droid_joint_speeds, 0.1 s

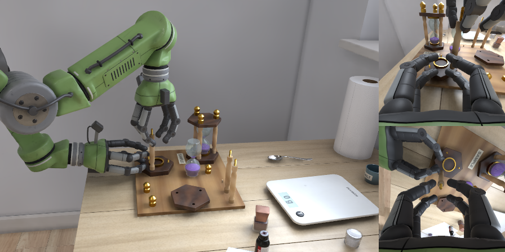R joints -32 10 32 73 115 154 122, 471 46 127, 0 0 -100, 91 42 0, 20, tips 18 -18 147, 18 18 147, -18 18 146, -18 -18 146. L joints -51 -43 41 66 67 66 6, 438 85 49, 98 11 -17, 11 -99 1, 13, tips 18 15 146, 18 -15 146, -18 -15 146, -18 15 146. Torso joints 710. Base. Camera 414 -733 506, 16 90 -41, 99 -16 4

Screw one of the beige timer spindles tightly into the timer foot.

[-0.01, 0.02, 0.21, -0.35, 0.25, -0.29, -1.70, 0.84, 0.000, 0.000, 0.000, 0.000, 0.000, 0.000, 0.000, 0.000, 0.000, 0.000, 0.000, 0.000, 0.00, 0.00, 0.00, 0.00, 0.00, 0.00, 0.00, 0.89, 0.000, 0.000, 0.000, 0.000, 0.000, 0.000, 0.000, 0.000, 0.000, 0.000, 0.000, 0.000, 0.000, 0.000, 0.000, 0.00]
